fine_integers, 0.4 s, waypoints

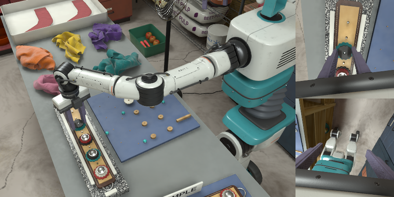R 425 -85 280, -29 12 -95, -2 -99 -12, 128. L 294 733 55, 0 0 -100, 16 -99 0, 40. Base. Camera -466 908 923, 59 -40 -71, -56 -83 0
42498,-8507,27991,-29855,1,4474,12800,29426,73298,5527,-31275,-2511,-29,4033,0,0,0

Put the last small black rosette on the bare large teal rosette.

42502,-8481,27996,-29854,2,4473,12800,29423,73302,5514,-31273,-2509,-29,5232,-23,-1,0
